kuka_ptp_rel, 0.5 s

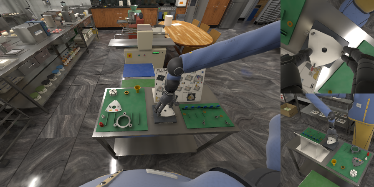R joints 109 40 -124 132 -65 -3 56, 553 -201 94, -1 -1 -100, -50 87 0, 94, tips 0 -58 177, 15 59 178, -15 58 178. Torso joints 787. Base. Camera 137 -9 722, 68 -2 -73, -3 -100 0

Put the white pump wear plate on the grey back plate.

PTP_REL {A1 -1.58, A2 -0.17, A3 -0.35, A4 -0.75, A5 0.47, A6 -1.44, A7 -0.61}
GRIP(80.0)
